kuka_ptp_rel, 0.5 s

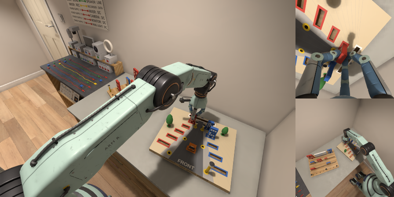R joints 8 65 46 0 65 -17, 657 -104 81, -4 -1 -100, 99 14 -4, 7, tips 0 -21 146, 6 4 145, -6 4 145. Torso joints 302. Base. Camera 99 -220 683, 57 47 -67, 62 -79 -3

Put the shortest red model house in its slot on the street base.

PTP_REL {A1 -0.01, A2 0.47, A3 -0.20, A4 0.00, A5 -0.27, A6 0.01}
GRIP(6.2)
SET_thumb({thumb_x 0.0, thumb_y -13.3, thumb_z 5.7})
SET_index({index_x 13.8, index_y 8.9, index_z 9.4})
SET_middle({middle_x -14.0, middle_y 7.9, middle_z 8.4})
